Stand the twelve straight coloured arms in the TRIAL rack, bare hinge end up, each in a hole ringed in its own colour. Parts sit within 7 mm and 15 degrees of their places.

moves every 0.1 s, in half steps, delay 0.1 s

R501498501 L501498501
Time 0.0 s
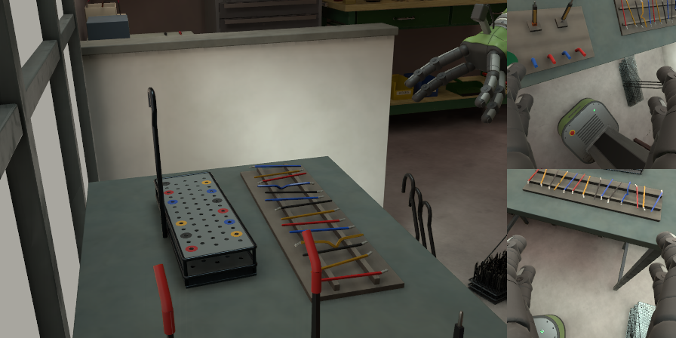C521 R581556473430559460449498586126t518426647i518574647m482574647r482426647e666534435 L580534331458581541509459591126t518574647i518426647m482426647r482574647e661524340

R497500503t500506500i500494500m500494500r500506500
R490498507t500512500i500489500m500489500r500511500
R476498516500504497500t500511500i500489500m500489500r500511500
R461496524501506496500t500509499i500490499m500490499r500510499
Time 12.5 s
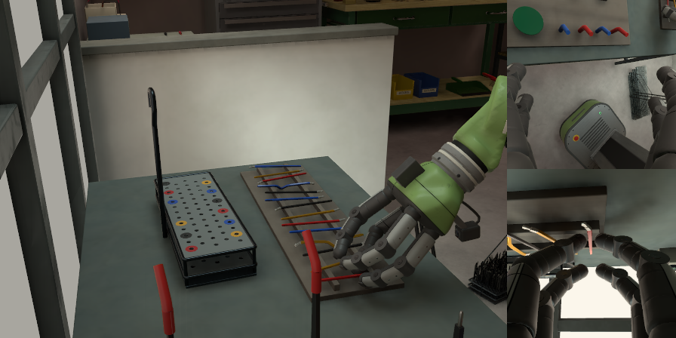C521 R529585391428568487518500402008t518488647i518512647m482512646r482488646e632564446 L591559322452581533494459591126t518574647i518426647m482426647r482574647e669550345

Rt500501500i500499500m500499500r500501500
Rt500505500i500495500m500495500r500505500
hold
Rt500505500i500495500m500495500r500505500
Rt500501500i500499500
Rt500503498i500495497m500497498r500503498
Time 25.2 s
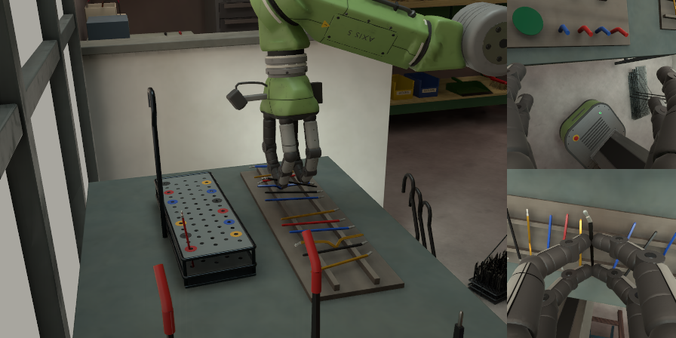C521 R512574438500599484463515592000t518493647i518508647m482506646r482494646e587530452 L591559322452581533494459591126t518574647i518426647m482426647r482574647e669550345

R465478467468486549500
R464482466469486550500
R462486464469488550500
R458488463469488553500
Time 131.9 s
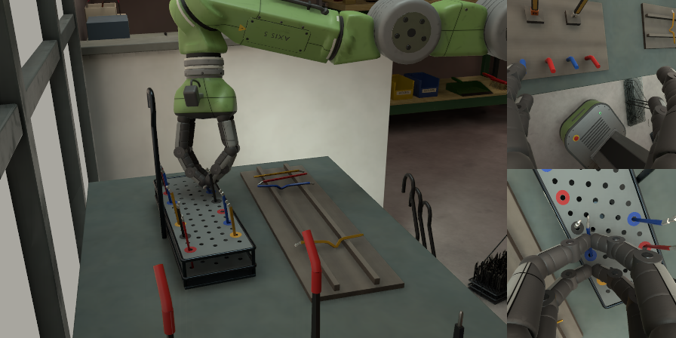C521 R481576444500596471401504513000t518494646i518505646m482506646r482493646e558526466 L573559337452581533494459591126t518574647i518426647m482426647r482574647e650552358

R505484510455500507500
R505476510458498510500
R506470508462496511500
R506468508465496511500
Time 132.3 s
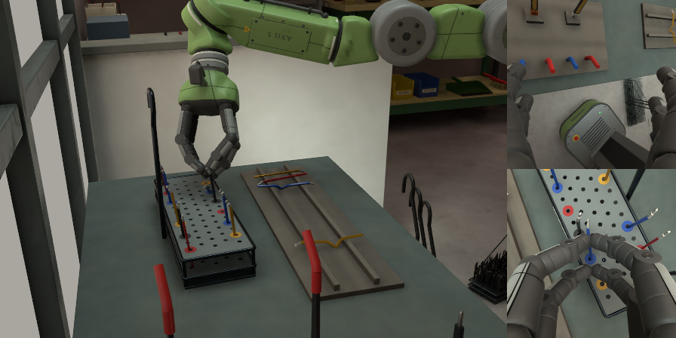C521 R481573445496583444401504513000t518493646i518506646m482506646r482493646e560529475 L573559337452581533494459591126t518574647i518426647m482426647r482574647e650552358

R506468508471498511500
R507474507485512508500
R510480501497528503500
R513484498504546498500
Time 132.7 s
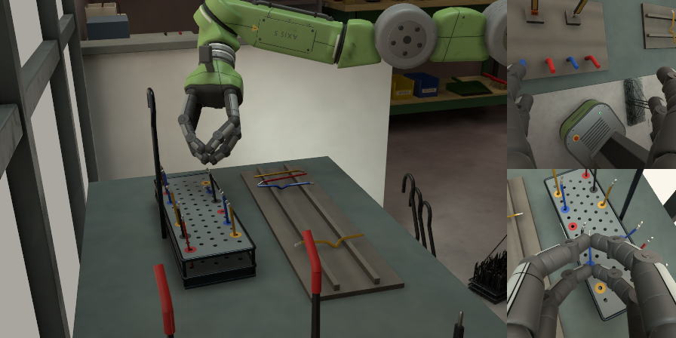C521 R481567446490570429401499514000t518493646i518506646m482506646r482493646e564531479 L573559337452581533494459591126t518574647i518426647m482426647r482574647e650552358

R515486495506560500500t500502499i500497499e577558476 Le499496499
R515488495503568503500
R514488497499570504500
R511492497495570506500
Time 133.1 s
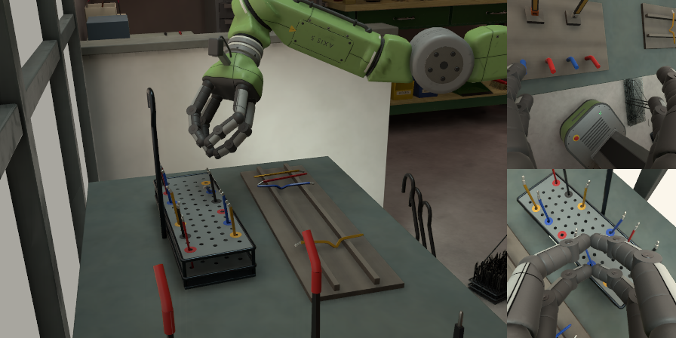C521 R483564446464572441414498550000t518493647i518506647m482506646r482493646e579542475 L573559337452581533494459591126t518574647i518426647m482426647r482574647e650552358

R507496496492568509500
R505500494489564512500
R505504494489558514500
R505506494492542512500
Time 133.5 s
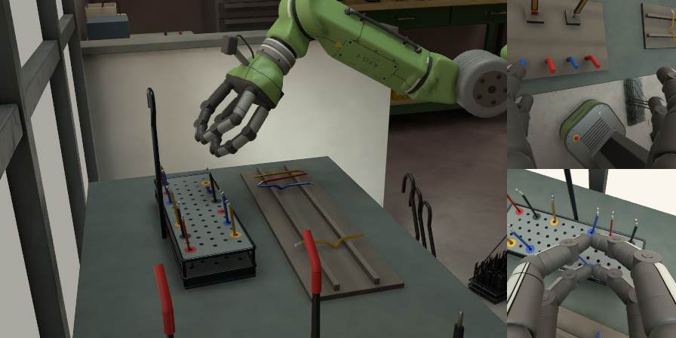C521 R483563446436566462447498585000t518493647i518506647m482506646r482493646e595550470 L573559337452581533494459591126t518574647i518426647m482426647r482574647e650552358

R504506496495526509500
hold
R503502500499504501500
hold
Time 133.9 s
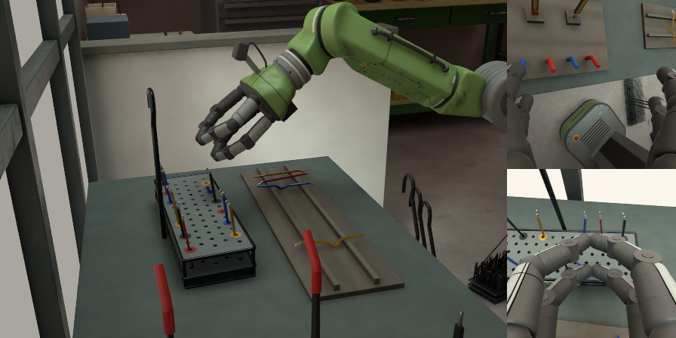C521 R483564445425561474467500594000t518493647i518506647m482506646r482493646e602554468 L573559337452581533494459591126t518574647i518426647m482426647r482574647e650552358

hold
R501490501504498498500
R503482503506496497500t500501499i500499499m500498499r500502499
R503466500513492493500t500497500i500504500m500502500r500498500
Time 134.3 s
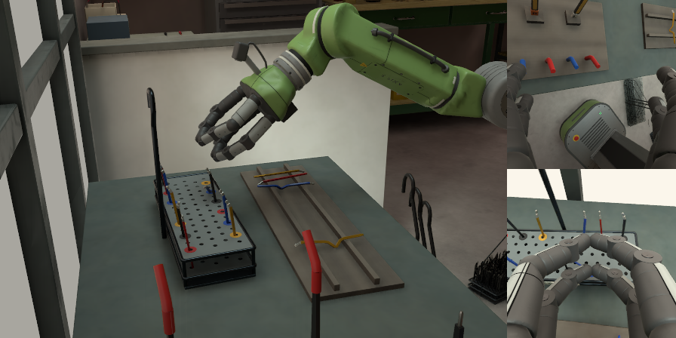C521 R483564445425561474467499594000t518493647i518506647m482506646r482493646e602554468 L573559337452581533494459591126t518574647i518426647m482426647r482574647e650552358

R503458500521486489500t500495500i500506500m500505500r500495500
R503454494535474481500t500496500m500505500r500495500
R504466493546464475500
R503486491550456470500
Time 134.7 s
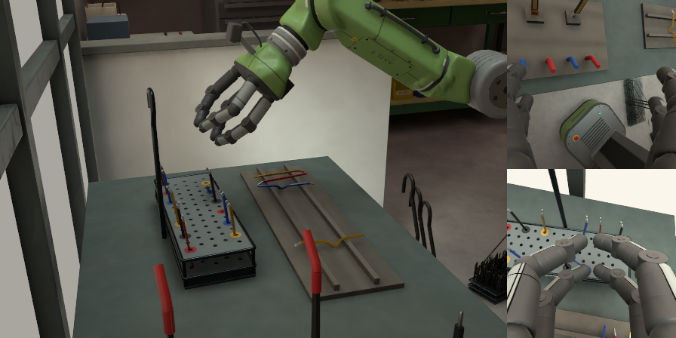C521 R484557445433570476457489589006t518488646i518510646m482510646r482490646e595547467 L573559337452581533494459591126t518574647i518426647m482426647r482574647e650552358

R501514493548452466500
R498526496544450465500
R496530499539448465500
R493532499534446464500
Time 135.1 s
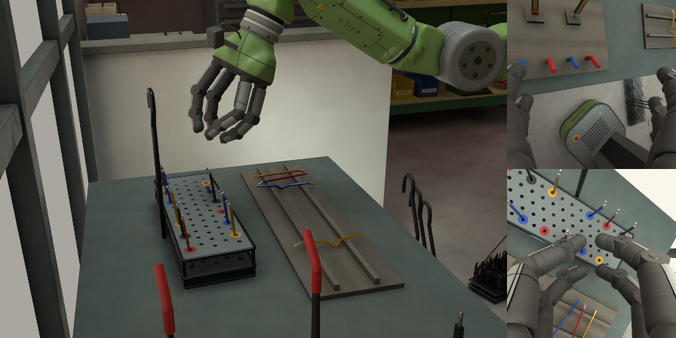C521 R484559444457589486427475563008t518488646i518512647m482512646r482488646e580535463 L573559337452581533494459591126t518574647i518426647m482426647r482574647e650552358

R492534500530446462500e422448481
R492534500526446464500e422450478
R492530500522452465500e430450481
R493520499513464474500e446458485
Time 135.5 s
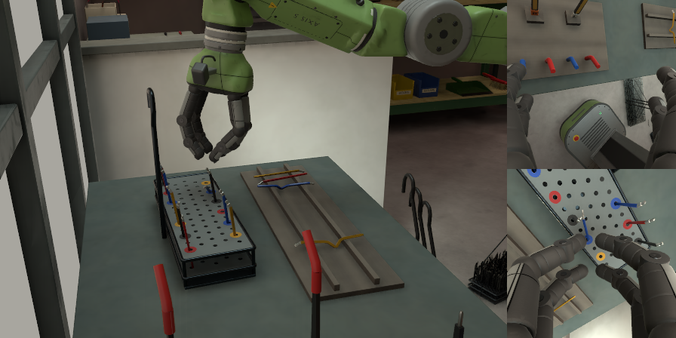C521 R482567444486599496404488525008t518488646i518512647m482512646r482488646e565525459 L573559337452581533494459591126t518574647i518426647m482426647r482574647e650552358

R499512499507478484500
R501504499503490494500
hold
hold
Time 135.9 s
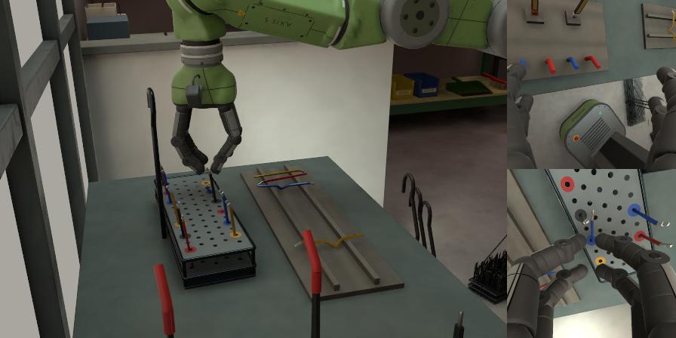C521 R482570444501600501400501506008t518488646i518512647m482512646r482488646e557518457 L573559337452581533494459591126t518574647i518426647m482426647r482574647e650552358

hold
R500514503499502501500
R500530503
R502534504497502500500
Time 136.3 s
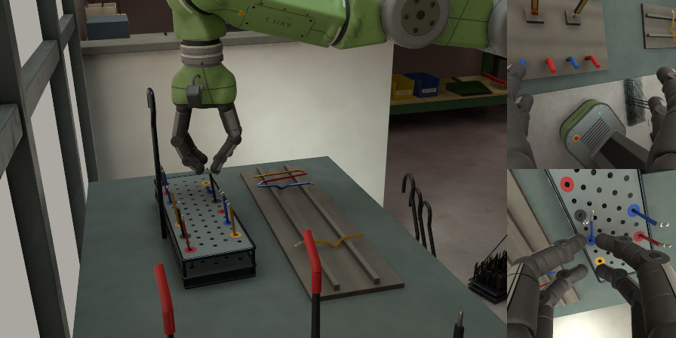C521 R481571444500600501400500507008t518488646i518512647m482512646r482488646e557519457 L573559337452581533494459591126t518574647i518426647m482426647r482574647e650552358

R501526501
R503518500
R504512498
R504506498
